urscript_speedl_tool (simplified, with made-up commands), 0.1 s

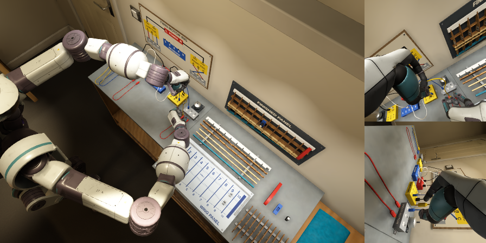R -9 1309 674, 43 64 63, -70 -20 68, 14, tips 22 34 153, 23 82 155, 8 54 92. L -17 1091 703, 0 100 0, -70 0 -72, 0, tips 24 -50 134, 28 -66 135, 9 -56 79. Base. Camera 1421, -1 90 43, 100 1 0

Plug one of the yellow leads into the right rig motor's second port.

right: speedl(in_tool([-0.008, -0.001, 0.005, 0.00, 0.00, 0.00]), a=5)
right: rq_move(230)
right: set_thumb([-0.001, 0.025, 0.000])
right: set_index([0.006, -0.027, 0.000])
right: set_middle([0.000, 0.000, 0.000])
left: speedl(in_tool([0.000, 0.000, 0.000, 0.00, 0.00, 0.00]), a=5)
left: rq_move(255)
left: set_thumb([0.000, 0.000, 0.000])
left: set_index([0.000, 0.000, 0.000])
left: set_middle([0.000, 0.000, 0.000])
set_base([0.000, 0.000, 0.00])
